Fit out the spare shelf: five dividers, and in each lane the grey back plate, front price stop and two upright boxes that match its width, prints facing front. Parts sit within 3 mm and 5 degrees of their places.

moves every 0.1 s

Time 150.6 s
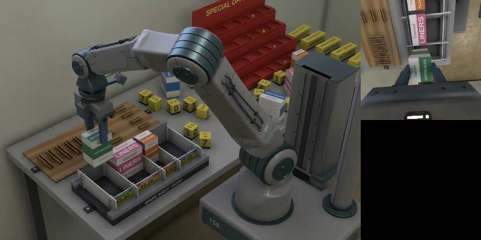C536 R448733547500600500569500427049e512642496

R500502501500500499500
R500508501
R500517500
R500528500
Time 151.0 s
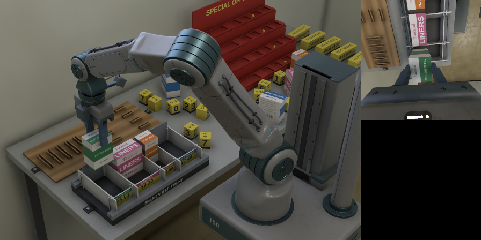C536 R448737548501600500569499428049e510643496

R500536501
R499540500
R500539500
R500532500
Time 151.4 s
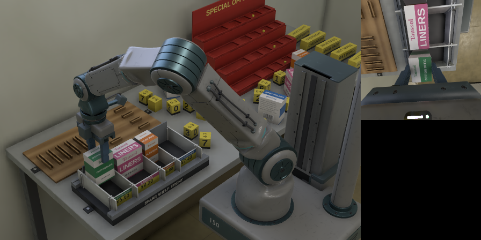C536 R448752548501600500569499428049e502648496

R501523501
R500514500
R500508500
R500504500
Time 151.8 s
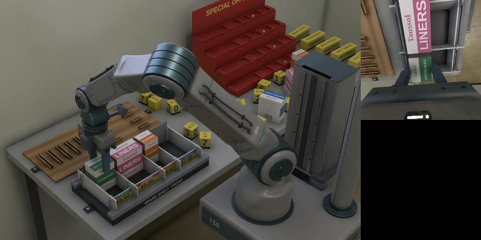C536 R448759548501600500569499427049e499651497

hold
hold
R500500500
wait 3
R500500500500500500511
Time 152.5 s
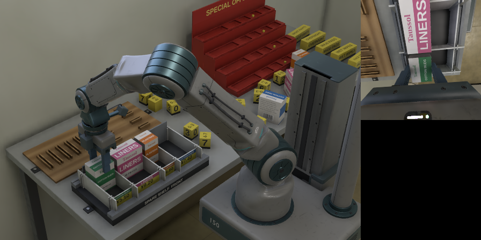C536 R448759548501600500569499427049e499651497

hold
hold
hold
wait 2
R500488500
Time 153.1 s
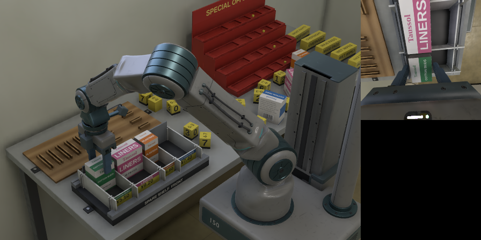C536 R448759548501600500569499427060e499651497

R500476501500499500500
R501471509500497500500
R502475519500494500500
R502480534500490500500
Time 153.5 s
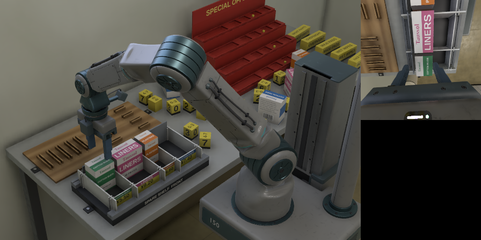C536 R448749553501600500573499432060e503647498

R503484546500486500514
R504488553500483500500
R504492554500482500500
R505496554500482500500
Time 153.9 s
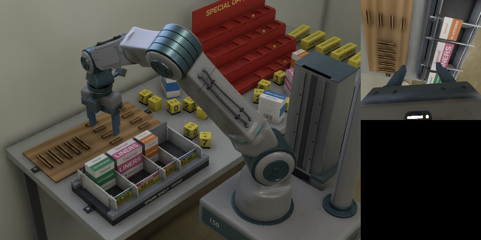C536 R450744574501600500587499451074e500647511

R504498555500482500500
R504499555500482500500
R504500555500482500500
R505501554500483500500
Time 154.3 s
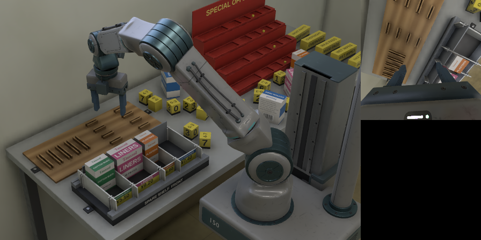C536 R451744596501600500597499474074e496651526

R504503555500483501500
R504505555500482501500
R504506555500482500500
R504508554501483500500
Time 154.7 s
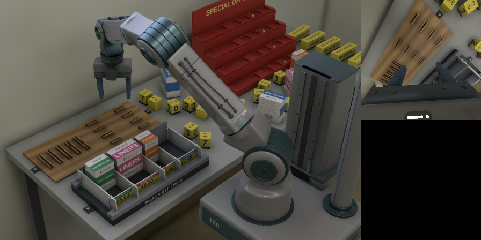C536 R453746618501600499600499499074e493658543

R504510553501483501500
R504513552500483501500
R504516550500484500500
R503522540500487500500
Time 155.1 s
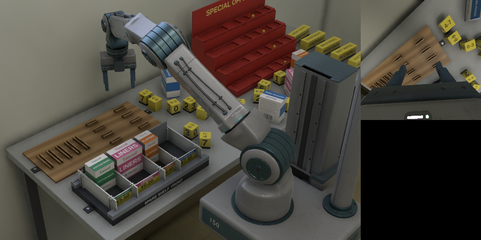C536 R454752639500600499598500522074e493670561

R502523528501491501500
R501515514501495501500
R500506505
hold
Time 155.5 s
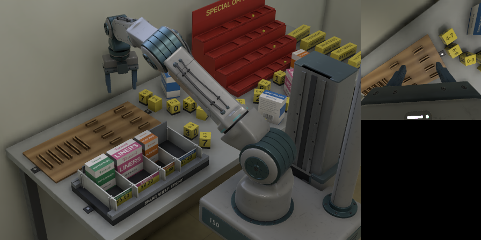C536 R455757644500600500596500528074e493677568

hold
hold
B497500500
B487500500
B473500499
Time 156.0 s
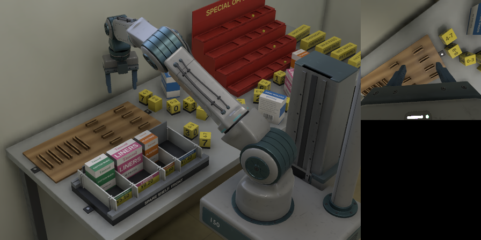C536 R455757645500600500596500528074e494676569

B458500498
B447500498
B439500498
B435500498
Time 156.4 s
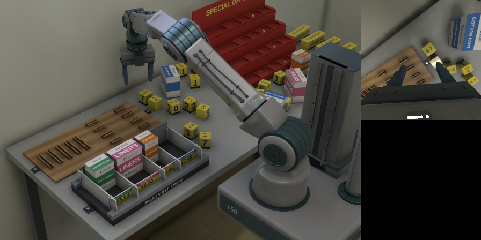C536 R470757659500600500596500527074e509676583

B435500497
B439500497
B447500498
B458500499
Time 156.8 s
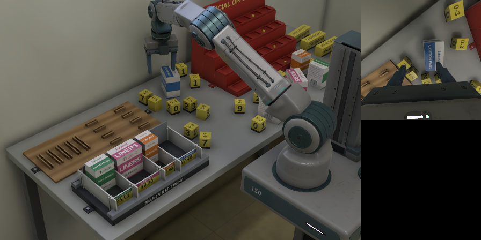C536 R489757678499600500596501527074e527676601

B471500499
B486500500
hold
hold
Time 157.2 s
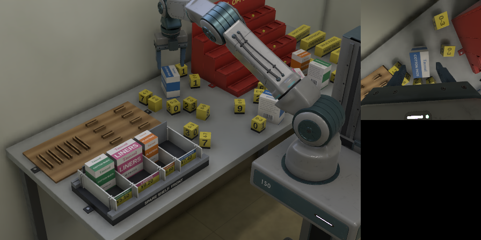C536 R495757683499600500596501526074e532676606

hold
hold
hold
hold
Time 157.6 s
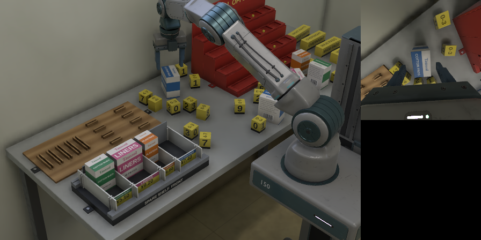C536 R494757683500600500596500527074e532676606

R500499500
R501498500
hold
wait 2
R500504500500500500497
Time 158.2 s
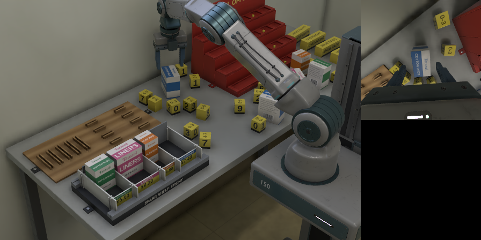C536 R495757683500600500596500527074e532676606

R501510500
R501515500501500500497
R501517500
R500514499500500500497
